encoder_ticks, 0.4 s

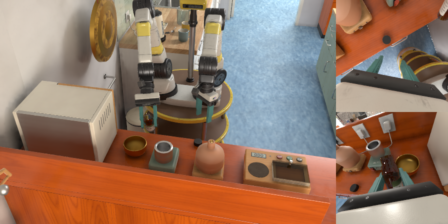R joints 6 6 15 124 -12 1 5, 646 -79 97, 75 23 -62, 23 -97 -8, 47. L joints -40 16 -42 94 2 73 135, 552 155 114, 1 0 -100, -68 -73 -1, 60. Camera 1795 235 1070, -78 -16 -60, -20 98 1
2120,2117,2215,3459,1910,2055,2100,47,1593,2235,1565,3116,2069,2881,3587,60

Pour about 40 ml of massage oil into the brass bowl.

2041,2167,2135,3320,1860,2334,2184,37,1538,2134,1561,3170,1999,2914,3644,60
